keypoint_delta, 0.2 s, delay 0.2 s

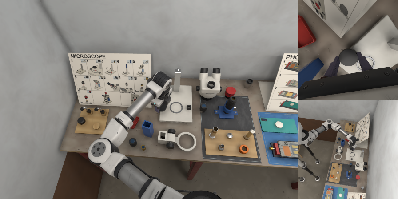R -11 860 489, -5 100 4, 61 0 80, 54. Base. Camera 924, -7 85 52, 100 8 0

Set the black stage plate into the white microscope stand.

R554482503491500540521501469 B500500500
